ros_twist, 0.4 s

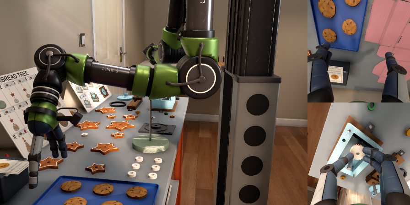R 141 -680 937, 0 0 -100, 85 53 0, 21, tips 0 -20 146, 12 17 147, -12 17 147. L 409 310 983, 0 0 -100, 5 100 0, 126, tips 0 75 145, 12 -74 147, -12 -74 147. Base. Camera 151 960 1302, 2 -97 -25, -100 -2 1

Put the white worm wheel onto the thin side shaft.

right_twist: {linear: {x: -0.003, y: 0.007, z: -0.006}, angular: {x: 0.00, y: 0.00, z: 0.00}}
right_gripper: {position: 0.006}
right_thumb: {thumb_x: 0.000, thumb_y: 0.000, thumb_z: 0.000}
right_index: {index_x: 0.000, index_y: 0.000, index_z: 0.000}
right_middle: {middle_x: 0.000, middle_y: 0.000, middle_z: 0.000}
left_twist: {linear: {x: 0.000, y: 0.000, z: 0.000}, angular: {x: 0.00, y: 0.00, z: 0.00}}
left_gripper: {position: 0.126}
left_thumb: {thumb_x: 0.000, thumb_y: 0.000, thumb_z: 0.000}
left_index: {index_x: 0.000, index_y: 0.000, index_z: 0.000}
left_middle: {middle_x: 0.000, middle_y: 0.000, middle_z: 0.000}
cmd_vel: {linear: {x: 0.000, y: 0.000}, angular: {z: 0.000}}
